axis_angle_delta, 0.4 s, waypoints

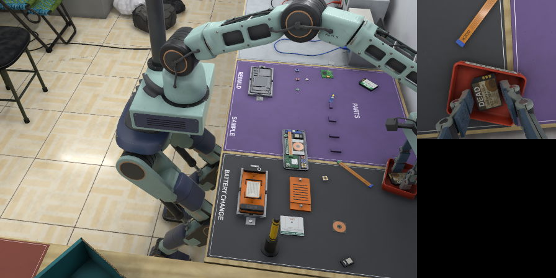R 657 -197 27, 0 0 -100, -18 98 0, 47. Base. Camera 246 -943 856, -11 69 -72, 99 15 0

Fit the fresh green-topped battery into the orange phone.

position: 0.0 0.1 3.8; rotation: -0.08 -0.12 0.99 0.3
base: 0.0 0.0 0.0
